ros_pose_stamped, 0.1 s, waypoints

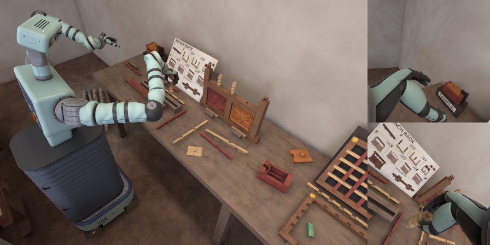R 590 -209 263, 0 -2 -100, 98 -19 0, 18, tips 13 22 104, 20 54 105, 5 52 106. L 561 339 301, 84 -23 -50, -26 -96 0, 70, tips 13 2 104, 20 -80 105, 6 -80 105. Base. Camera -20 -1016 1001, 45 52 -72, 75 -66 0
right_pose: {position: {x: 0.5902, y: -0.2094, z: 0.2633}, orientation: {x: 0.772, y: 0.636, z: -0.007, w: 0.007}}
right_gripper: {position: 0.0179}
right_thumb: {thumb_x: 0.0132, thumb_y: 0.0225, thumb_z: 0.1042}
right_index: {index_x: 0.0198, index_y: 0.0536, index_z: 0.1050}
right_middle: {middle_x: 0.0054, middle_y: 0.0524, middle_z: 0.1059}
left_pose: {position: {x: 0.5615, y: 0.3393, z: 0.3008}, orientation: {x: 0.858, y: -0.115, z: 0.495, w: 0.067}}
left_gripper: {position: 0.0696}
left_thumb: {thumb_x: 0.0128, thumb_y: 0.0018, thumb_z: 0.1043}
left_index: {index_x: 0.0200, index_y: -0.0804, index_z: 0.1055}
left_middle: {middle_x: 0.0056, middle_y: -0.0802, middle_z: 0.1053}
base: {forward: 0.0000, left: 0.0000, turn_left: 0.000}

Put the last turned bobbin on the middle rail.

right_pose: {position: {x: 0.6119, y: -0.2460, z: 0.2848}, orientation: {x: 0.774, y: 0.633, z: -0.006, w: 0.010}}
right_gripper: {position: 0.0033}
right_thumb: {thumb_x: 0.0132, thumb_y: 0.0302, thumb_z: 0.1024}
right_index: {index_x: 0.0193, index_y: 0.0507, index_z: 0.1043}
right_middle: {middle_x: 0.0052, middle_y: 0.0488, middle_z: 0.1041}
left_pose: {position: {x: 0.5613, y: 0.3395, z: 0.3010}, orientation: {x: 0.858, y: -0.112, z: 0.496, w: 0.069}}
left_gripper: {position: 0.0690}
left_thumb: {thumb_x: 0.0129, thumb_y: 0.0015, thumb_z: 0.1043}
left_index: {index_x: 0.0200, index_y: -0.0804, index_z: 0.1054}
left_middle: {middle_x: 0.0056, middle_y: -0.0808, middle_z: 0.1053}
base: {forward: -0.0008, left: 0.0002, turn_left: 0.000}
